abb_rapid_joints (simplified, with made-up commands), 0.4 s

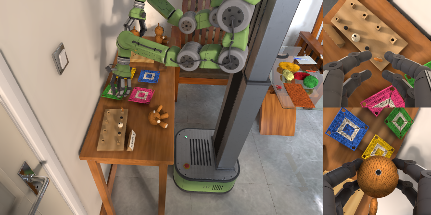R joints 18 -12 66 70 132 164 71, 504 -229 1027, 18 35 -92, 83 45 34, 43, tips 19 -29 145, 18 30 145, -18 31 145, -18 -30 145. L joints -20 -10 74 33 114 119 -69, 534 146 910, 14 41 -90, 71 -68 -20, 19, tips 18 19 147, 18 -16 146, -18 -17 146, -18 17 146. Torso joints 760. Base. Camera 301 984 1643, 2 -72 -70, -100 -5 2
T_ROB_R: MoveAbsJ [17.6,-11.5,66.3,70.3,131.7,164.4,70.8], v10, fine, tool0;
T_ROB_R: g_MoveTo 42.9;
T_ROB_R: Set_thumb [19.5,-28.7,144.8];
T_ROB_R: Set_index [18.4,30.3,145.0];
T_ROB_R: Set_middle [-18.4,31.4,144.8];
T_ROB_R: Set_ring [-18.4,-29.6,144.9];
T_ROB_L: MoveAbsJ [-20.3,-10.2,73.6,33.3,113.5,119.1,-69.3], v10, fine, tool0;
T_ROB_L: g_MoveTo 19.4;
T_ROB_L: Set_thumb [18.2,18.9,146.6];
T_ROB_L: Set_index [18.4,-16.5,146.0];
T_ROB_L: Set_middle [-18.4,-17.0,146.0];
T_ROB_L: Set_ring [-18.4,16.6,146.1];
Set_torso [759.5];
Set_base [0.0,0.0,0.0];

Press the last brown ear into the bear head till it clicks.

T_ROB_R: MoveAbsJ [17.6,-11.6,66.4,70.3,131.6,164.5,70.7], v10, fine, tool0;
T_ROB_R: g_MoveTo 28.0;
T_ROB_R: Set_thumb [17.6,13.6,124.5];
T_ROB_R: Set_index [20.4,-28.3,109.0];
T_ROB_R: Set_middle [-16.4,-28.6,99.8];
T_ROB_R: Set_ring [-16.4,28.3,101.9];
T_ROB_L: MoveAbsJ [-14.5,3.3,67.4,23.9,119.0,128.3,-70.4], v150, fine, tool0;
T_ROB_L: g_MoveTo 22.5;
T_ROB_L: Set_thumb [18.2,19.1,147.1];
T_ROB_L: Set_index [18.4,-19.3,146.8];
T_ROB_L: Set_middle [-18.4,-19.4,146.8];
T_ROB_L: Set_ring [-18.4,19.0,146.9];
Set_base [0.0,0.1,0.0];
